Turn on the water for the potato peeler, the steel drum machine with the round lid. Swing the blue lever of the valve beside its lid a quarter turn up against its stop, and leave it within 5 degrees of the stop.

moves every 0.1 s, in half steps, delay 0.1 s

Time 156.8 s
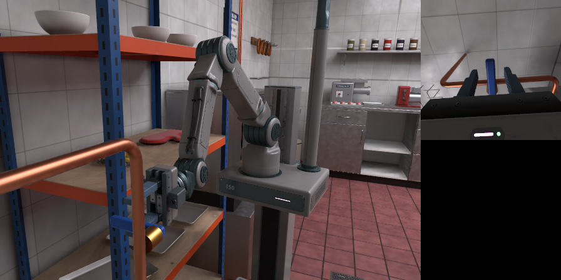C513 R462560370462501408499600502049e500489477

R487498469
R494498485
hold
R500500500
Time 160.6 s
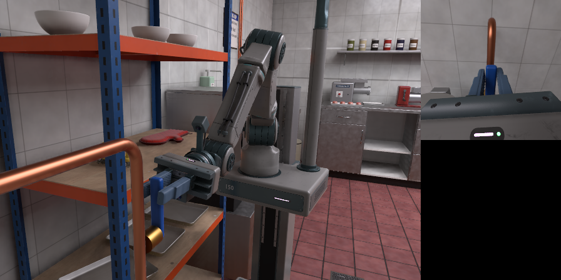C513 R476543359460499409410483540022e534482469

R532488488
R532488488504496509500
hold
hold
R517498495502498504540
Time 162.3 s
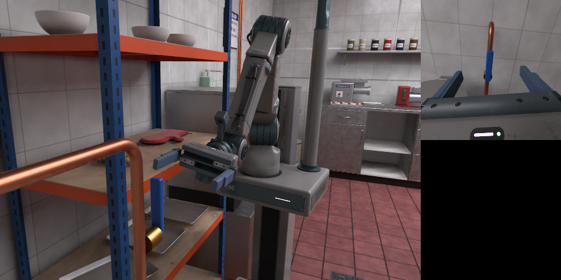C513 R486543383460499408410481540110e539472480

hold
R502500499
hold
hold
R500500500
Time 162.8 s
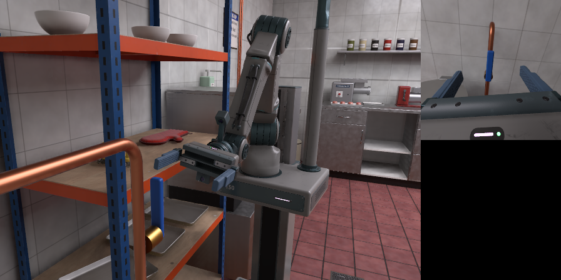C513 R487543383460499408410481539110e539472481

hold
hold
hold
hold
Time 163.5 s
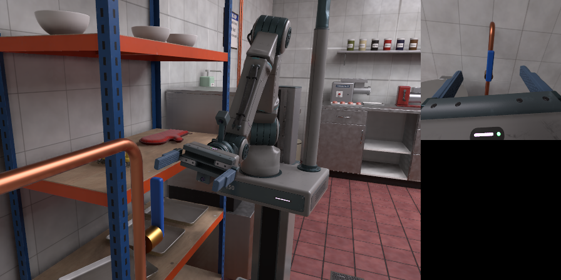C513 R487543383460499408410481539110e539472481

hold
hold
hold
hold
R500500500
done
